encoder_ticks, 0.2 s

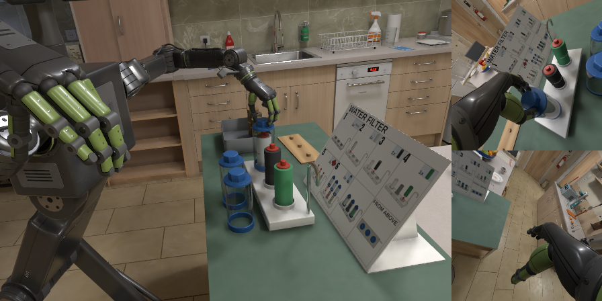R joints 37 111 8 116 112 -88 27, 310 -382 462, 0 0 -100, 100 0 0, 96, tips 15 -12 123, 21 106 124, 4 106 125, -13 107 122, -28 104 102. L joints 120 88 -118 111 93 -54 -3, 437 381 217, 1 0 -100, -90 43 -1, 39, tips 16 -20 124, 25 -75 126, 7 -74 126, -10 -43 56, -22 -42 51. Torso joints 438. Base. Camera 543 -652 595, -21 88 -42, 98 19 -9
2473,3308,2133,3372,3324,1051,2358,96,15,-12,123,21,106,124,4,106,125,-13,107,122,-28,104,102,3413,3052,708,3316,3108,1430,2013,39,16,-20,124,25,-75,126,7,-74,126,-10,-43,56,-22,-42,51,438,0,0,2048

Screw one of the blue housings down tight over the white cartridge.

2475,3308,2133,3373,3324,1051,2358,96,15,-12,123,21,106,124,4,106,125,-13,107,122,-28,104,102,3381,3012,725,3210,3333,1384,1647,24,16,-41,119,23,-62,123,6,-61,122,-10,-42,56,-22,-42,50,438,0,0,2048
